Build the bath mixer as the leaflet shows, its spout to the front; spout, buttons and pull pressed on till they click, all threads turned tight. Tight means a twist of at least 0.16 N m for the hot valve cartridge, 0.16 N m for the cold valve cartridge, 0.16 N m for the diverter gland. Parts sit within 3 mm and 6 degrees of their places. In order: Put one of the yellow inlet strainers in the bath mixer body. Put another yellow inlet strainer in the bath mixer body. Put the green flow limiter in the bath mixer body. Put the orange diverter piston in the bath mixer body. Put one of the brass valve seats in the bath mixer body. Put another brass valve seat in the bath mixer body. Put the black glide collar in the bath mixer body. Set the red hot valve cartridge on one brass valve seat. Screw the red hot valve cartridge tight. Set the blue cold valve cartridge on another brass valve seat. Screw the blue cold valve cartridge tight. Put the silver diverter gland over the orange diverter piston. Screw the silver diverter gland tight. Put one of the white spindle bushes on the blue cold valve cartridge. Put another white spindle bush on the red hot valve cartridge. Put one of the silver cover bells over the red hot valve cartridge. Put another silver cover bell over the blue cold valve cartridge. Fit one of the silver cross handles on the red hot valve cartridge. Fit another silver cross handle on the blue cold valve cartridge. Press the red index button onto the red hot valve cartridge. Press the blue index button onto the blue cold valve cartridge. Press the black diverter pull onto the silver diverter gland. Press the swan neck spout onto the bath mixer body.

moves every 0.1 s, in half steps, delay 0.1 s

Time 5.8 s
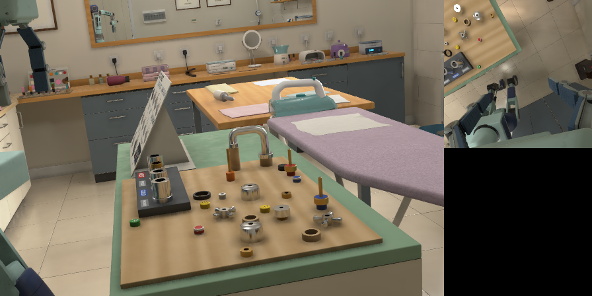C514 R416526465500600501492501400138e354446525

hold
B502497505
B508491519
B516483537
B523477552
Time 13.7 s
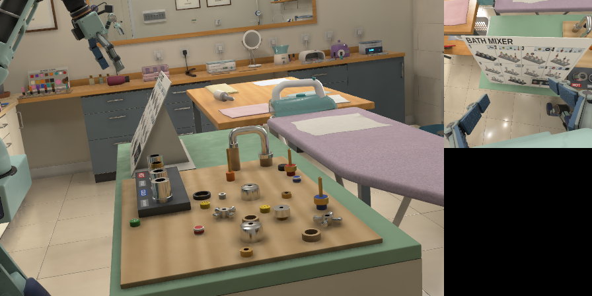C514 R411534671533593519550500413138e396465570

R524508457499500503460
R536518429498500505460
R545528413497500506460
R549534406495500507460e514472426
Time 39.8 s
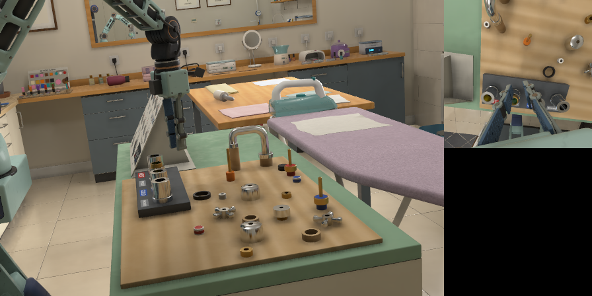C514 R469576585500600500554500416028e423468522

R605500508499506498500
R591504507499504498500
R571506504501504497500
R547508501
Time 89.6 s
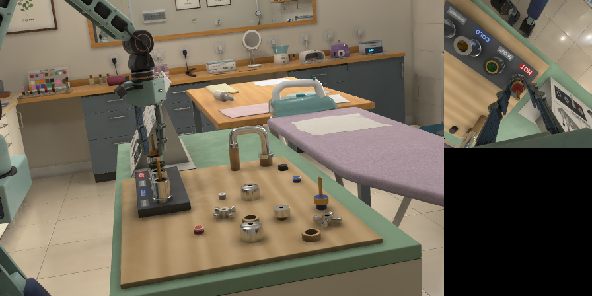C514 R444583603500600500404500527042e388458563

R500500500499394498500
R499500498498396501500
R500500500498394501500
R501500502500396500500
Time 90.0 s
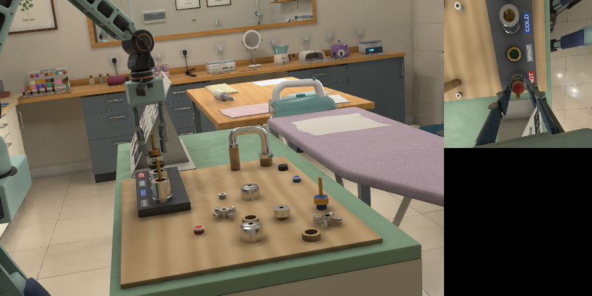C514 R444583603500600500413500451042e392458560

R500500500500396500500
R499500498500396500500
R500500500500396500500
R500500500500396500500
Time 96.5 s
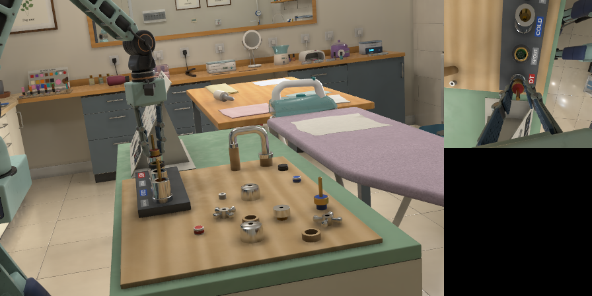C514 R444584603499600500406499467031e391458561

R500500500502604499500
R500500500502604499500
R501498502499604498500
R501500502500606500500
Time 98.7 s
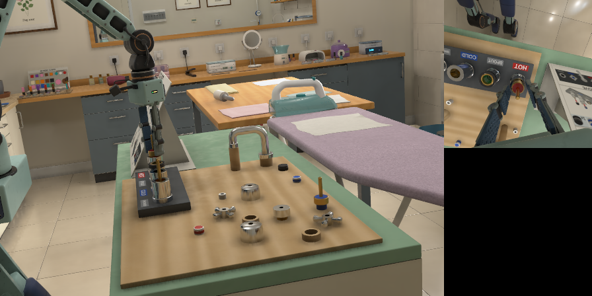C514 R444583603500600500434500575042e384460568

R500500500499406498500
R500500500500398500500
R500500500500394500500
R500500500500394500500
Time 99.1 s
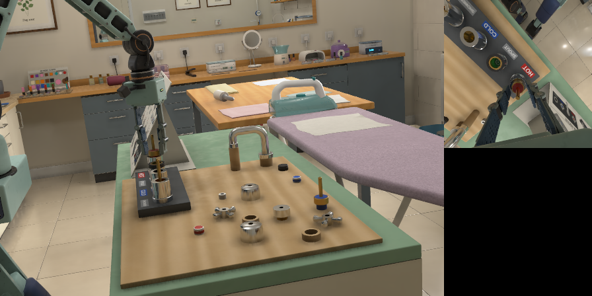C514 R444583603500600500401500511042e388458564

R498500501500394500500
R500500500498396501500
R499500498498396501500
R500500500500396500500
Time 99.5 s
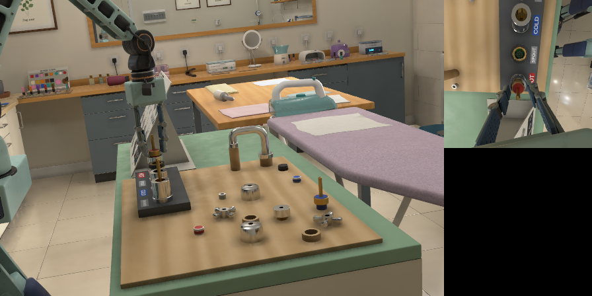C514 R444583603500600500422500437042e392458560

R500500500500396500500
R500500500500398500500
R500500500500396500500
R500500500500394500500
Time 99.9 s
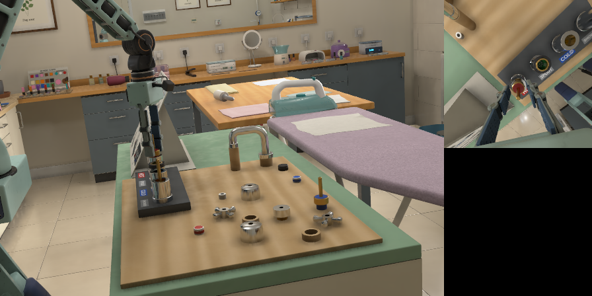C514 R444583603500600500488500401042e395457556

R500500500500394500500
R500500500500394500500
R500500500499396498500
R500500500497398499500
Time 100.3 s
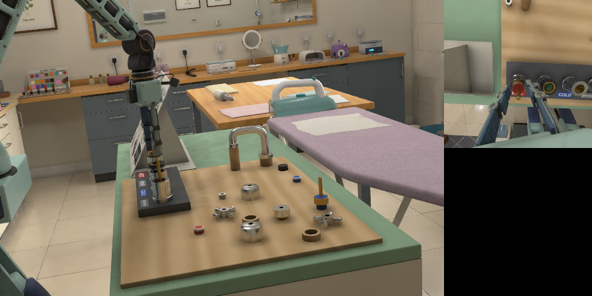C514 R444583603500600500563500422042e399457552

R500500500498398501500
R500502500500398500500
R500500500500394500500
R500500500500396500500
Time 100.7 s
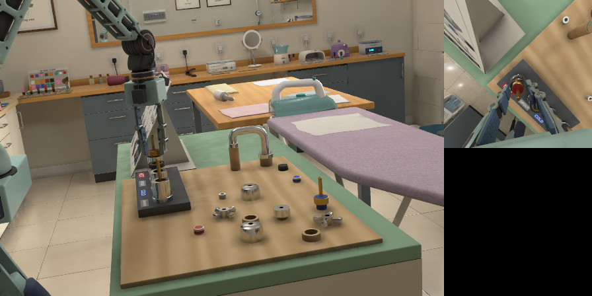C514 R444583603500600500599500490042e403458549

R500500500500398500500
R500500500500396500500
R500500500500394500500
R500500500500396500500
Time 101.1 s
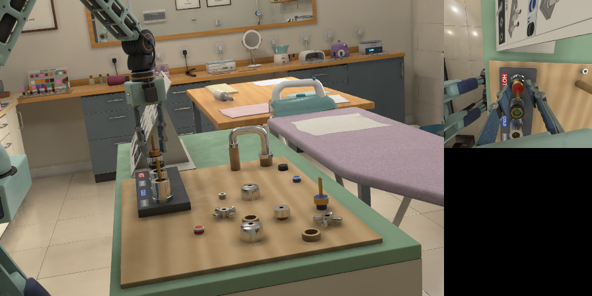C514 R444583603500600500578500562042e407459544

R500500500499396498500
R500500500499396498500
R500502500500394500500
R500502500500396500500e520510482
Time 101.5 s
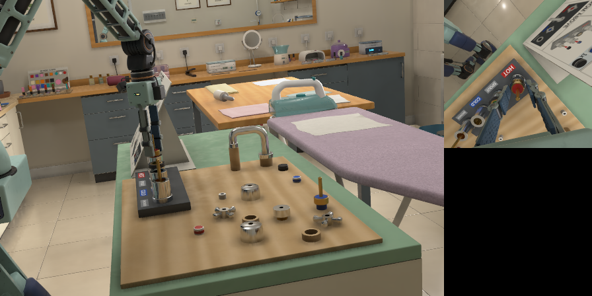C514 R444583603500600500511500599042e412461540

R500500500500396500500
R497500499498394501500
R502500499500394500500
R500500500500396500500
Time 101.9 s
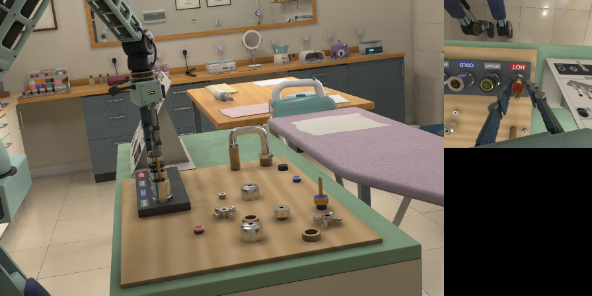C514 R444583603500600500437500578042e417464535

R500500500500420500500
R500502500500462500500
hold
hold
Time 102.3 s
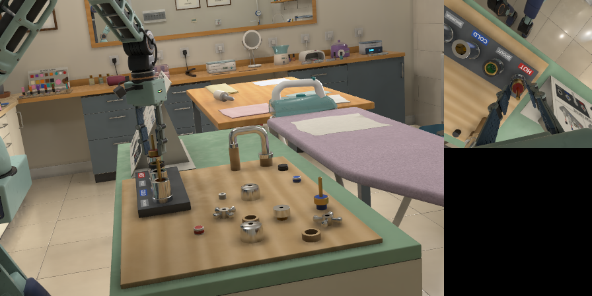C514 R444583603500600500413500550042e420466533

R500500500500502500479
hold
hold
hold
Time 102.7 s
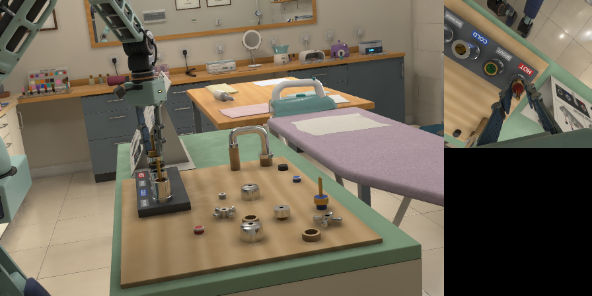C514 R444583603500600500414500550031e420466533

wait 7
R498502501
hold
hold
R498502501500544500500
R498502501500590500500
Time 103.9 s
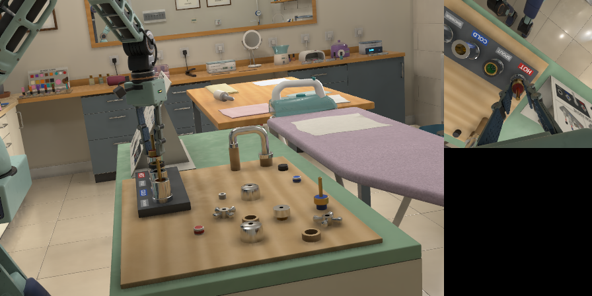C514 R444583603500600500415500553031e419465534

R498502501500610500500
R498502501500610500500
R498502501500608500500
R498502501500610500500
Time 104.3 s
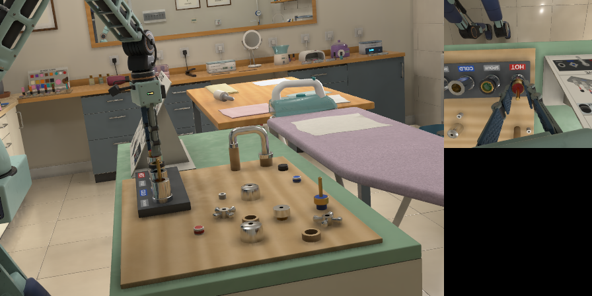C514 R444584603500600500479500598031e413462539

R498500501502610499500
R498500501502610499500
R499500503503608501500
R499500503503608501500
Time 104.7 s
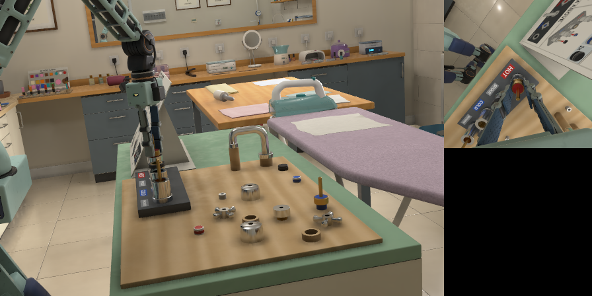C514 R444584603500600499557500582031e408460544

R499500503502610499500
R499500503500610500500
R499500503500612500500
R499500503502612499500
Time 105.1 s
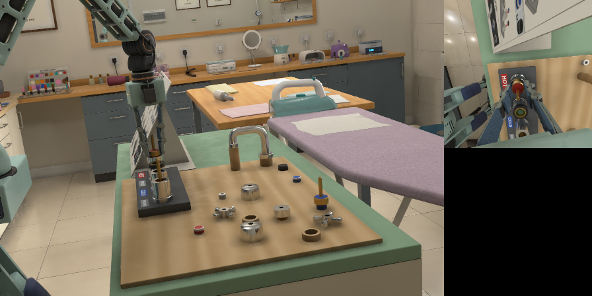C514 R444584603500600500599500514031e403458548

R499500503502608499500
R499500503500608500500
R499500503500610500500
R501500502502610499500
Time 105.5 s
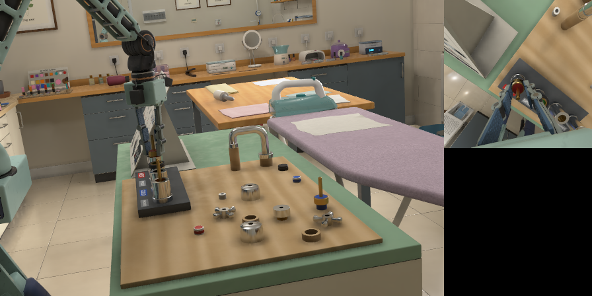C514 R444584603500600500578500438031e399458552

R501500502502608499500
R501500502502610499500
R501500502502610499500
R501500502502608499500
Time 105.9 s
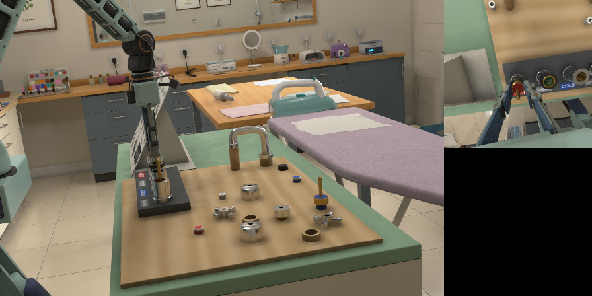C514 R444584603500600500508500400031e395458556

R501500502502610499500
R501500502502608499500
R501500502502608499500
R501500502502608499500
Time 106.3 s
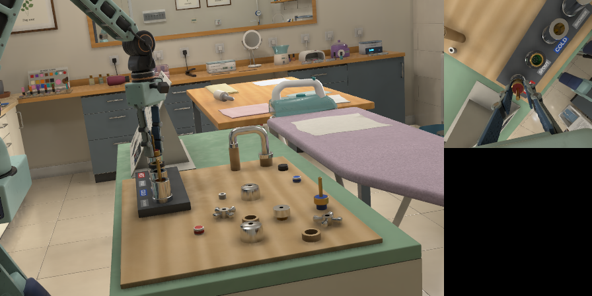C514 R444584603500600499433499426031e392458560

R501500502502610499500
R500500500502608499500
R500500500502610499500
R500500500502610499500
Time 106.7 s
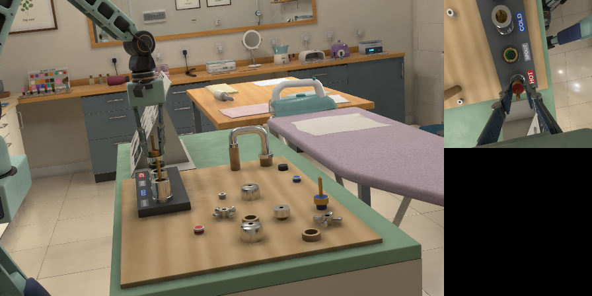C514 R444584603499600500400499498031e388459564

R500500500499608498500
R500500500500602500500
R498500501500566500500
R498500501500526500500
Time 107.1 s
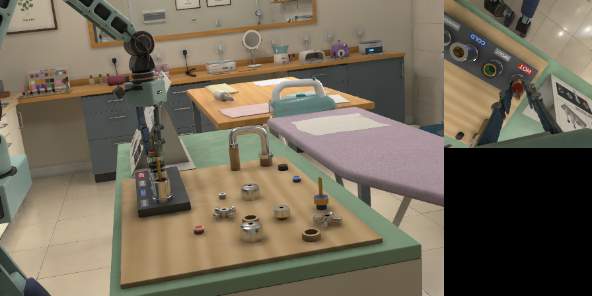C514 R444584603500600500425500567031e384460568

hold
hold
R498500501500500500513
hold
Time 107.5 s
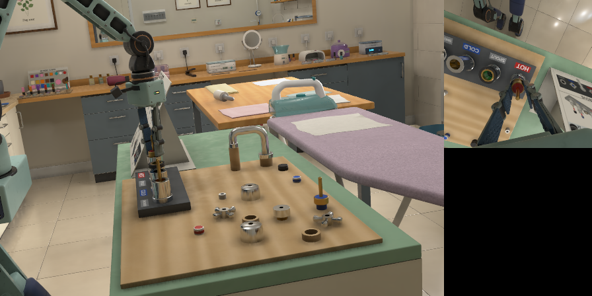C514 R444584603500600500429500570030e384460568

hold
hold
hold
hold
hold
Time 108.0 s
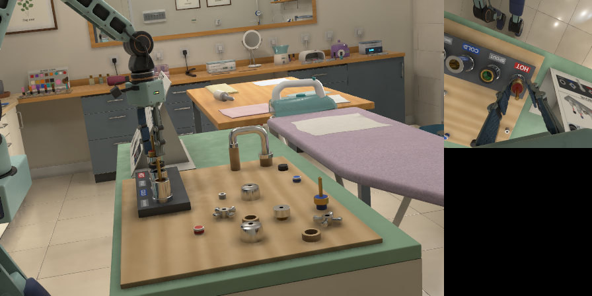C514 R444584603500600500429500570044e384460568

R501476497500496500508
R503450496500488500500
R512424489498466501500
R526414476497442502500
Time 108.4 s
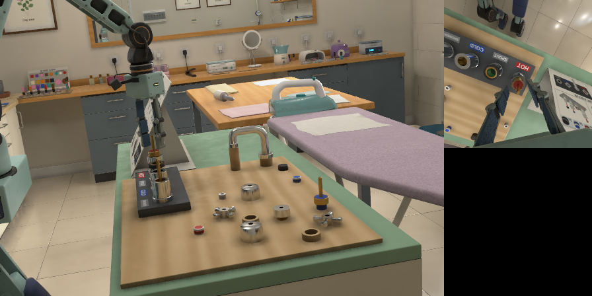C514 R445574602500600500421500561052e382456563

R550424458497430502500
R566442442497428502500
R578464434494428501500
R582478429496430500500
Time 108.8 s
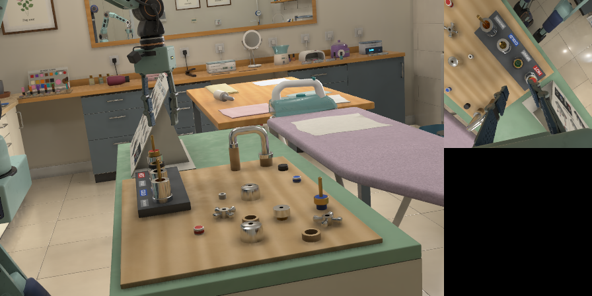C514 R458561591500600497401500512052e387454556

R583490426496428500500
R583498426495428498500
R584504428496428497500
R584508428496428497500
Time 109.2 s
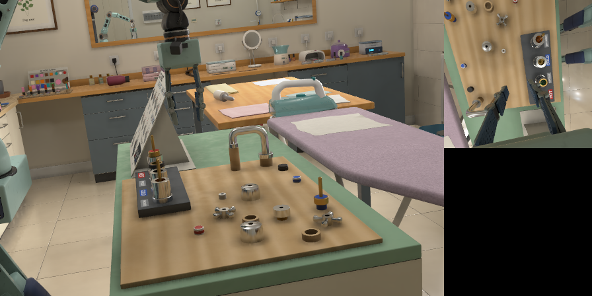C514 R476560576502600495409500459052e398457553

R585510427496426497500
R585514430496428497500
R584516428498428497500
R582518429498428497500
